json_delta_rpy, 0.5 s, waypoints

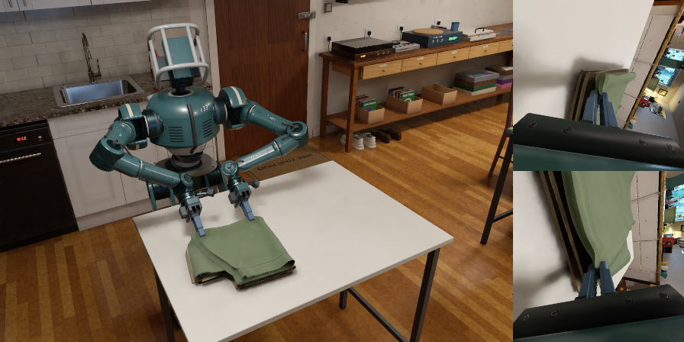R 473 -100 858, 82 3 -58, 57 2 82, 8. L 469 90 859, 82 1 -57, 57 1 82, 7. Base. Camera 1616 -400 1722, -80 36 -47, 43 90 -3

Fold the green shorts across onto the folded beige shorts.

{"right": {"position": {"x": 1.6, "y": 0.7, "z": 1.9}, "rotation": {"roll": 0.0, "pitch": 0.1, "yaw": 0.3}, "grip": 0.29}, "left": {"position": {"x": 0.3, "y": 0.5, "z": 1.1}, "rotation": {"roll": 0.0, "pitch": 0.0, "yaw": 0.8}, "grip": 0.29}, "base": {"forward": 0.0, "left": 0.1, "turn_left": 0.0}}
